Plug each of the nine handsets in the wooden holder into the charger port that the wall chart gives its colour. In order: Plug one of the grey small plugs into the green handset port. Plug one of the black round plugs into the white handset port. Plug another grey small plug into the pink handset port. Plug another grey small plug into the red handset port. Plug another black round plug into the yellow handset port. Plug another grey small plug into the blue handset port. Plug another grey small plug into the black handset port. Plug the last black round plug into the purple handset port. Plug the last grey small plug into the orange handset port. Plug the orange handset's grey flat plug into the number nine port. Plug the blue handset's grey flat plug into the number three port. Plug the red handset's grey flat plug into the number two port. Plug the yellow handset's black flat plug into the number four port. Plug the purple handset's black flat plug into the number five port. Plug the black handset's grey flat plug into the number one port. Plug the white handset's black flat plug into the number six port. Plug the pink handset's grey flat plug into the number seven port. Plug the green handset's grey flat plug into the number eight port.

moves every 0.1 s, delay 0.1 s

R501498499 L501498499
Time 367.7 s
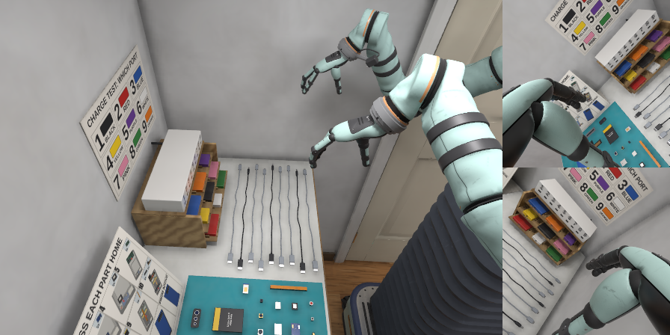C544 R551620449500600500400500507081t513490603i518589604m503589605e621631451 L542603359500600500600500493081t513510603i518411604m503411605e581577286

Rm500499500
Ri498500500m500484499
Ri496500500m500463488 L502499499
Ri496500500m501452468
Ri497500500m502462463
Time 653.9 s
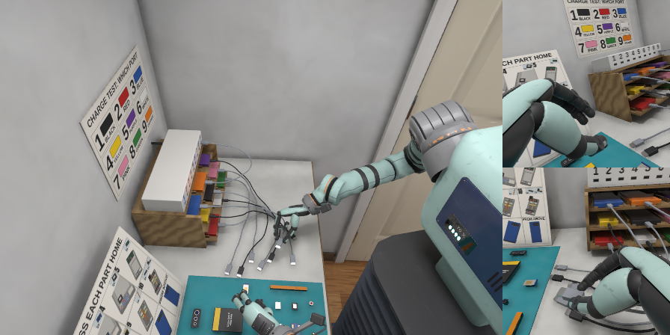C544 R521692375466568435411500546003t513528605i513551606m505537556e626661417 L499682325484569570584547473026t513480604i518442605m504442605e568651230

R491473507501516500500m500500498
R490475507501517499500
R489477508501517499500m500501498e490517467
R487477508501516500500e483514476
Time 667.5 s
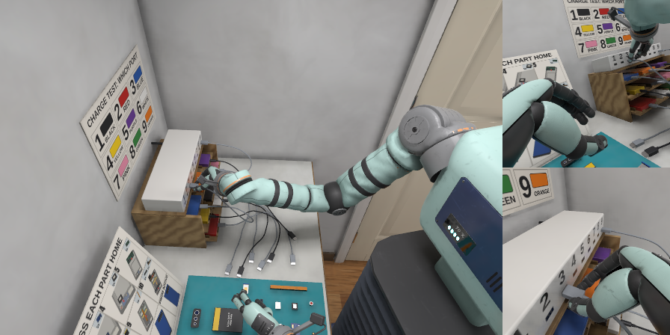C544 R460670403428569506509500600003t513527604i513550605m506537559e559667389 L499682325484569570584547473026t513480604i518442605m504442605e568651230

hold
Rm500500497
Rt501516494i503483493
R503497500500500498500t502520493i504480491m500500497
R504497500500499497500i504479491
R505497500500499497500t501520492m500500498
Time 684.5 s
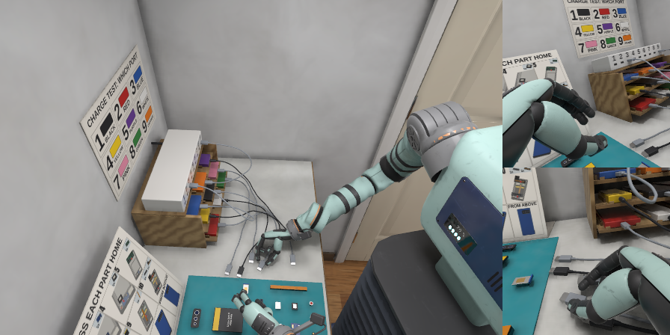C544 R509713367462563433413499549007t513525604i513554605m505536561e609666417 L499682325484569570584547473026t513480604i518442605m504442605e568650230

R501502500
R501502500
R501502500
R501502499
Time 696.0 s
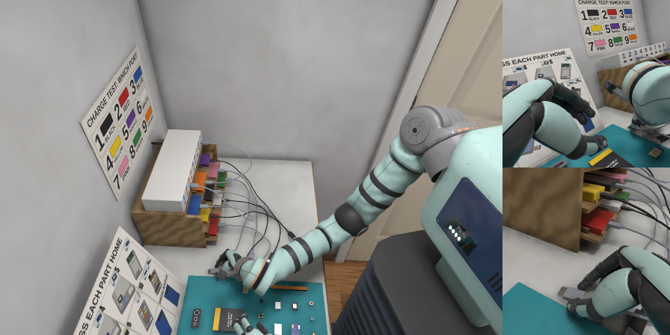C544 R475714360438579494499507600006t513526605i513551606m506537562e567671374 L499682312484569570584547473026t513480604i518442605m504442605e571646220

Rt500505498i501496498
Rt500509497i501492497m500500498
R500499500t500508498i501493498m500500497
R501499500t501506499i501495499
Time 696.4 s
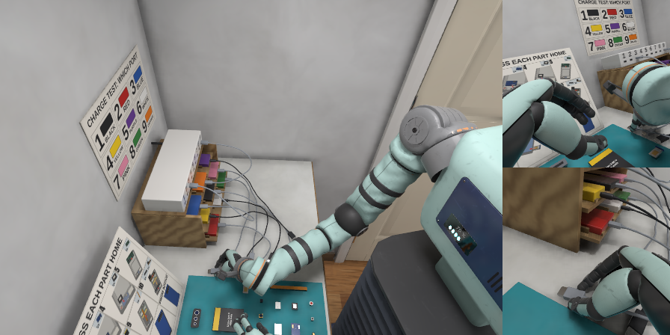C544 R475714360439579494499507600004t513527605i513551605m506537561e567671374 L499682312484569570584547473026t513480604i518442605m504442605e571646220

R501500500m500500497
hold
Rt500505498
hold
Rt500507498i501493498m500500498
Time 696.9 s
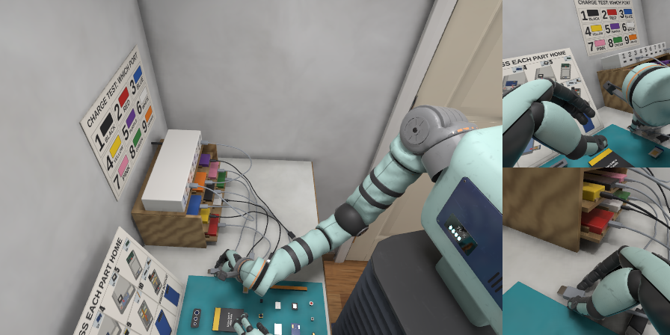C544 R475714360438579494499506600004t513527605i513551606m506537558e567671374 L499682312484569570584547473026t513480604i518442605m504442605e571646220

Rt500508498
Ri501492497m500500497
Rt500509497i501491497
R501500500m500500498
Rm500500498
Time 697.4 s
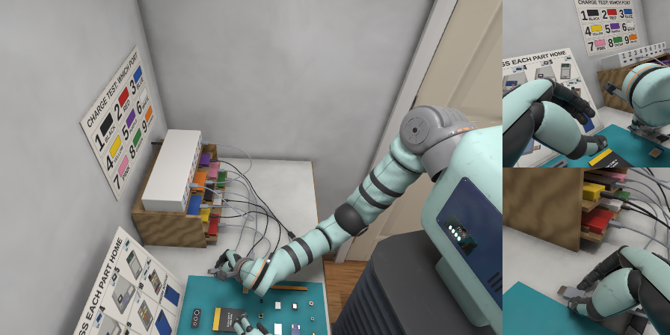C544 R475714360438579494499506600004t513527605i513550605m506537555e567671374 L499682312484569570584547473026t513480604i518442605m504442605e571646220

hold
hold
R501499501
R501497501
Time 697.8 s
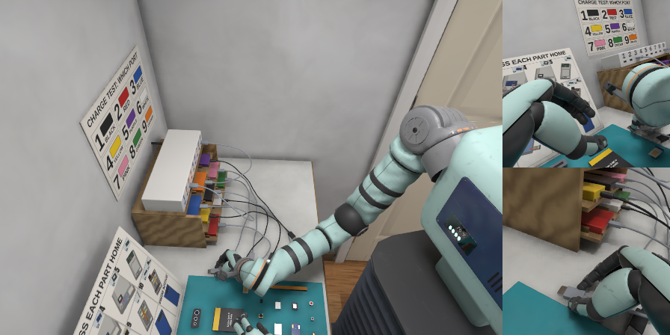C544 R475714360438579494499506600004t513527604i513550605m506537553e567671374 L499682312484569570584547473026t513480604i518442605m504442605e571646220

R501493500
R501490500t501507498i501494498
R503489501t501505499i501495499m500500501
R504489501m500500502
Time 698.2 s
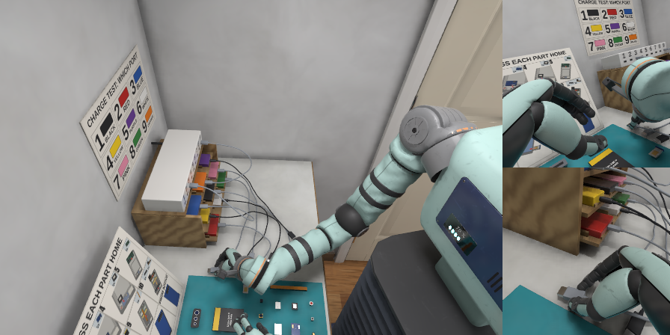C544 R475711360439579494499507600004t513527604i513551606m506537553e568672374 L499682312484569570584547473026t513480604i518442605m504442605e571646220

R502493501m500500503
hold
hold
hold
hold
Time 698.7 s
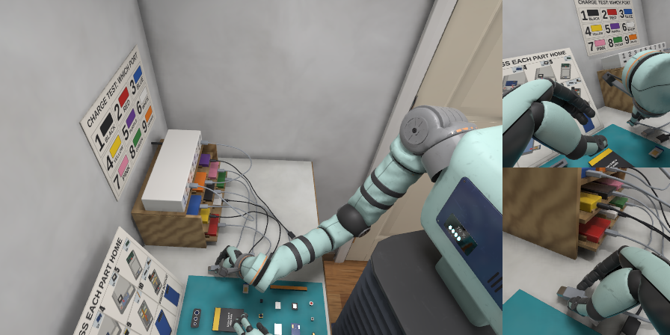C544 R475710360439579494499507600004t513527605i514551606m506537556e568672374 L499682312484569570584547473026t513480604i518442605m504442605e571646220

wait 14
R501496500
R501494500
R501491501
R501487501
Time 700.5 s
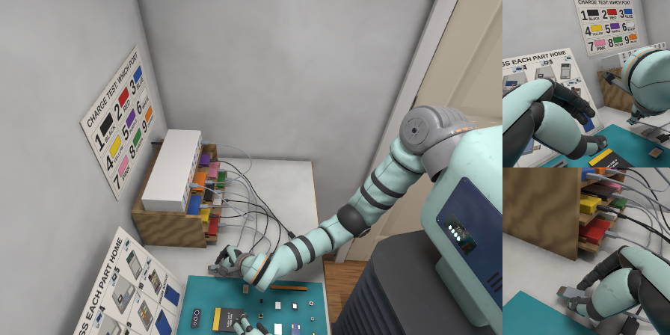C544 R476708360439579494499507600004t513527605i514551606m506537556e569672373 L499682312484569570584547473026t513480604i518442605m504442605e571646220

R501483500
R501479500501500501500
R502475502502499501500e500500501
R504472503503499501500e500500503
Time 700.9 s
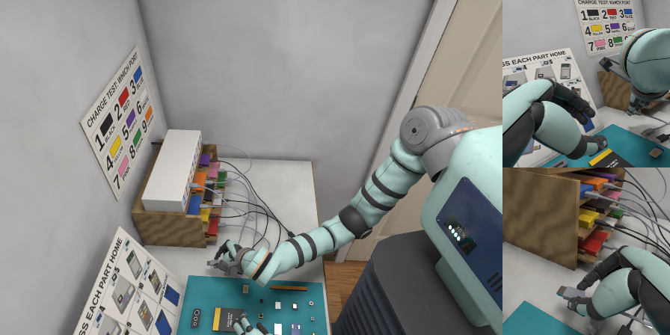C544 R476699360438578495498505600004t513527605i514551606m506537556e569672373 L499682312484569570584547473026t513480604i518442605m504442605e571646220

R505472504503499501500
R504473505503499501500
R503473506503499502500t501506498i500493497
R501472507t502507498i501492497
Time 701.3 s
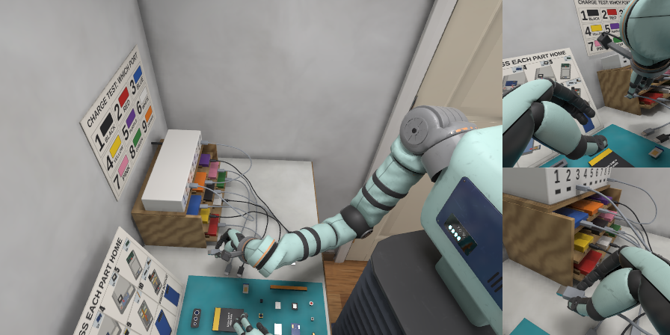C544 R477687362437577497496501600004t513527605i513551606m506537556e570672373 L499682312484569570584547473026t513480604i518442605m504442605e571646220

R500471509501500501500t502508498i501491497m500500499
R499471511500500501500t501508498i501493498m500500498e494498502
R499471513500500502500t500505499i501496499m500500499e492498505
R498473515t499505499
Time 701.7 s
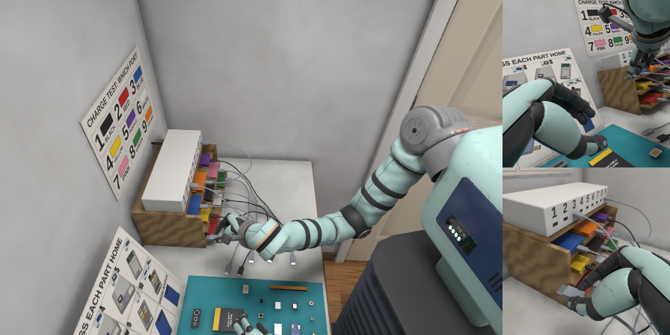C544 R477675367435576497496501600004t515527605i513550605m506537555e568672373 L499682312484569570584547473026t513480604i518442605m504442605e571646220

R497478516500500501500m500500501
R497482517500500502500i500495499m500500502
R497486520500501502500
R495490524500502502500
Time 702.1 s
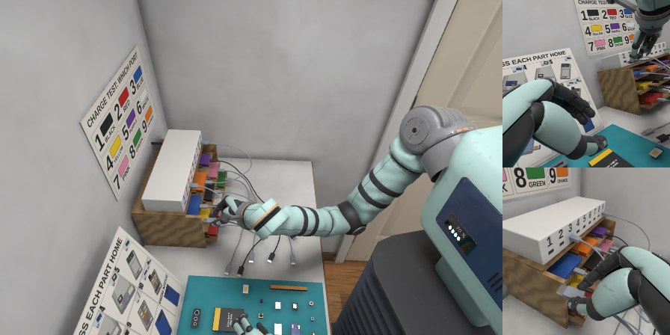C544 R475667375434575497496501600004t514527605i513551606m506537556e566671376 L499682312484569570584547473026t513480604i518442605m504442605e571646220

R493492526500503502500e493497515
R493493527500503502500e492496516
R491495526500503502500e493496514
R490497523500503502500e492496512
